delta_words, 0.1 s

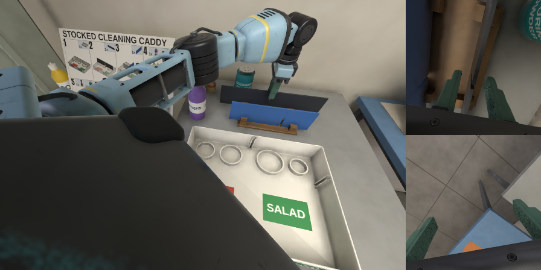R 492 196 -238, 0 100 0, -62 0 78, 110. L 262 371 504, 0 100 -1, 22 1 98, 35. Base. Head 52 52. Camera 1282, 0 78 62, 100 0 0

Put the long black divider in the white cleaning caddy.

R right 0 L down 15 tipaway 0 B500500500
